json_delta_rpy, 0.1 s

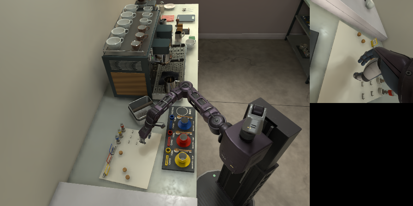R 405 -405 61, -3 -9 -100, 96 28 -5, 30, tips 13 18 105, 20 61 106, 5 61 105, -8 34 56, -18 33 50. Base. Camera 633 297 1208, -27 -61 -74, -87 48 -8

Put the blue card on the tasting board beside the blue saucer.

{"arm": {"position": {"x": 17.0, "y": -7.4, "z": 0.3}, "rotation": {"roll": -0.5, "pitch": 0.0, "yaw": -4.0}, "grip": 0.37}}
